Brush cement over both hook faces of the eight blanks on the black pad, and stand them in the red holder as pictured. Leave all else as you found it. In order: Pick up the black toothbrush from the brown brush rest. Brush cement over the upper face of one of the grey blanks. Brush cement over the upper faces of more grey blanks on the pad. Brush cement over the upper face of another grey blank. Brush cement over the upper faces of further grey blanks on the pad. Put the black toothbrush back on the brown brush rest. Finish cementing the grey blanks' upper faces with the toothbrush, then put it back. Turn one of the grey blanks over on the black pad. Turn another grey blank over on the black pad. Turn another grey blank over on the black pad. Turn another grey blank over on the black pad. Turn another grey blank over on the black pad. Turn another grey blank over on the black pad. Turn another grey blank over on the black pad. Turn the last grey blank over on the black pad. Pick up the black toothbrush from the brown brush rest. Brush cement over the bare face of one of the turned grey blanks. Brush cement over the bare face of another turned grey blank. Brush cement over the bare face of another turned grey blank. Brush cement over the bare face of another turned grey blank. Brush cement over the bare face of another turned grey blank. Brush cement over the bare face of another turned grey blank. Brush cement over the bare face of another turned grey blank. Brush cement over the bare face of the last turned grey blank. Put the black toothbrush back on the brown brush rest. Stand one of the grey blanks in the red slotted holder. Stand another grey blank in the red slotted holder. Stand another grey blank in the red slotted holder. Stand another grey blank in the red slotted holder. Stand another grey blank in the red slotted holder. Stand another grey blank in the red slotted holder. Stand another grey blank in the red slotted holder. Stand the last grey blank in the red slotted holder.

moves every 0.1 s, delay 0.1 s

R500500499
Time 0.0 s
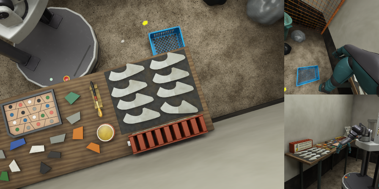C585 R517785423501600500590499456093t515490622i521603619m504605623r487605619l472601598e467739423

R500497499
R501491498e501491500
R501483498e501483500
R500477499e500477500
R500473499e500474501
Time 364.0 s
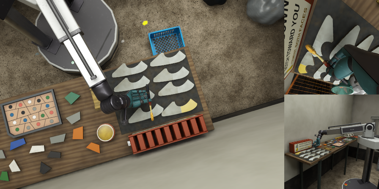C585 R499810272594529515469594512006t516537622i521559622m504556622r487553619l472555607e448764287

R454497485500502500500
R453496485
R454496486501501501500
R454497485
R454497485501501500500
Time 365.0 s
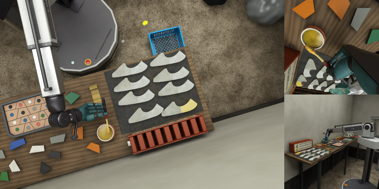C585 R451809257595529512470594515006t516537622i521559622m504556623r488553619l472555607e409763276

R495518493
R501511497500500501500
hold
R501501500
hold
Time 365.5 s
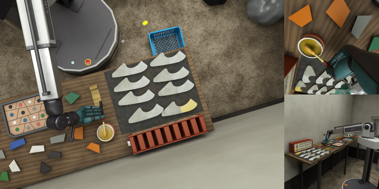C585 R448815255595529511470594515006t515536622i521558622m504556623r488553620l472555607e405768273

R501498500
R501490502
R504482505
R517482513
R531489522500499500500
R540495526499498500500
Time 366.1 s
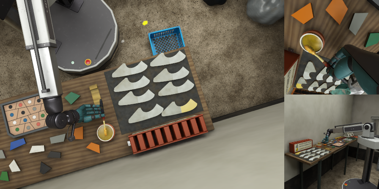C585 R451809257595529511469594515006t515536622i521558622m504556623r488553619l472555607e407763276

R542500526
R543502527500499500500
R543503527500498500500
R543503527499498500500
R543502527t499517493i500494498
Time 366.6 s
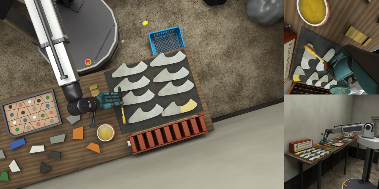C585 R476808274595530514469594513006t515536622i521558622m504556623r488553619l472555607e430762291

R543502527500499500500
R543503527500498500500
R542503526
R542503526499499499500
R543503527499498499500
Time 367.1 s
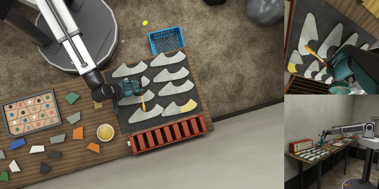C585 R497810287594530515468594511006t515536622i522558622m504556623r488553620l472555607e446763301

R543502526
R543502526500499500500
R542503526499499500500
R541507525499499500500
R538510523500499500500
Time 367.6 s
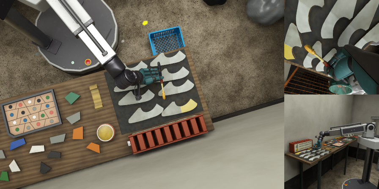C585 R520811302594529517469595509006t515536622i522558622m504556623r488553620l472555607e465765313

R529511518
R520510512
R509506505
hold
hold
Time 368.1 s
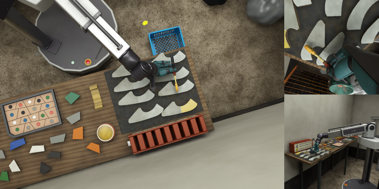C585 R534816311594529518469595509006t515536622i522558622m504556623r488553620l472555607e477769319

hold
hold
R501510500499499499500
R505518501498499499500
R522514499
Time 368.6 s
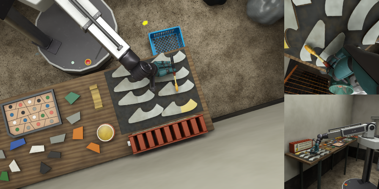C585 R534819311594529519469595508006t515537622i522558622m504556623r488553620l472555607e477770319

R539505499
R548501509t500517493r500495498
R542501520
R514500527
R483498524
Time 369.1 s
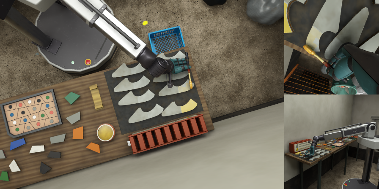C585 R553821318594529518469595507006t515536622i522558622m504556623r487554620l472555607e494774325

R465497500
R462498474
R464500464
R474501470
R506502488
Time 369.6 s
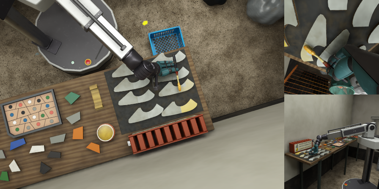C585 R536820310594529518470595507006t515536622i522558622m504556623r487554620l472555607e480773320

R537503505
R550503518
R546502525
R514499527
R482498523
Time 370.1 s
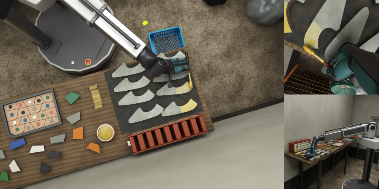C585 R554821316594529518469595507006t514536622i522558622m504556623r487554620l472555607e494774322

R465497500
R463498475
R465500465
R474501470
R505502487
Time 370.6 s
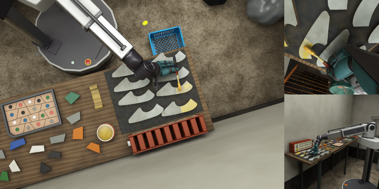C585 R535820309594529518470595507006t515536622i522558622m504556623r487554620l472555607e478773318

R538502505
R552502518t501517493i499494498r501495498
R545502525
R514500527
R482498523
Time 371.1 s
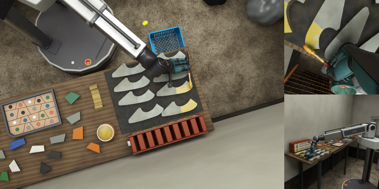C585 R554821316594529518469595507006t515536622i521558622m504556623r487554620l472555607e494774322

R465497500
R463498475
R466500465
R474501470
R505502488
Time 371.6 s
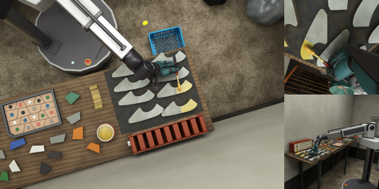C585 R535820309594529519470595507006t515536622i521558622m504556623r487554620l472555607e478773318

R533502504
R531502507
hold
Rr502494497
hold
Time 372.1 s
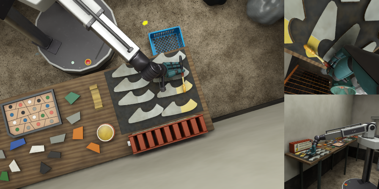C585 R545821310594529518469595507006t515536622i521558622m504556623r487554620l472555607e487774319

hold
hold
hold
hold
R517501510
R528502520501499500500
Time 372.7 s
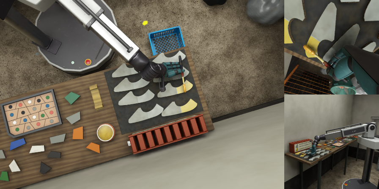C585 R545821311594529518470595507006t515536622i521558622m504556623r488554619l472555607e487774319

R507501525
R479499522
R465497498
R464497472t502517493i500495499r500495498
R467500463
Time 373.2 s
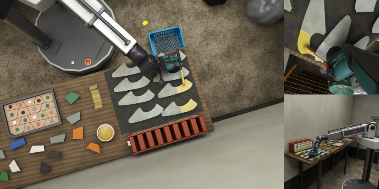C585 R541821317594529519470595507006t515536622i521558622m504556623r488554619l472555607e485773326

R476502469
R506502488
R537502507
R550502520
R543502526
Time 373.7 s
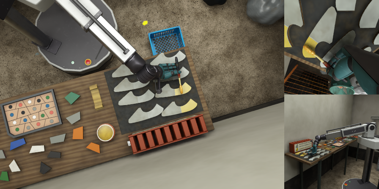C585 R543821310594529519470595507006t515536622i521558622m504556623r487554619l472555607e483774317

R513500528
R482498523
R466497499
R464498473
R468499467
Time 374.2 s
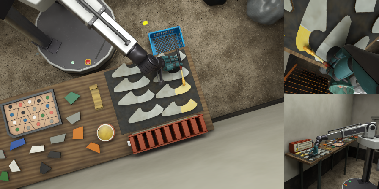C585 R539820314594529519470595507006t515536622i521558622m504556623r487554619l472555607e481773322

R474497473
R479486480
R480476483500501500500
R471480480
R461489475501501500500i499493498m500497499
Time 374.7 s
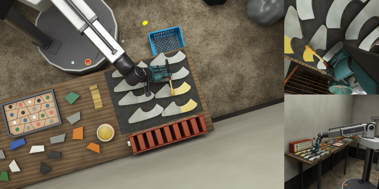C585 R526814304594529519470595507006t516536622i521559622m504556622r488552619l472555607e472768315

R456494473501502500500
R454496472501502500500
R454497472
R454497471501501501500
R455497472501502501500
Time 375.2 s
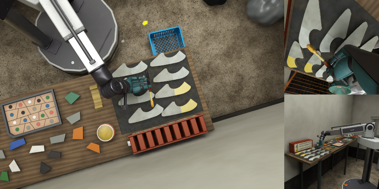C585 R499810287594529517470595510006t516537622i521560622m504556623r488552619l472555607e447764301

R454497471
R454497471500501500500t499516494i500491498r500498499
R454497472501502500500
R455497472
R454497472
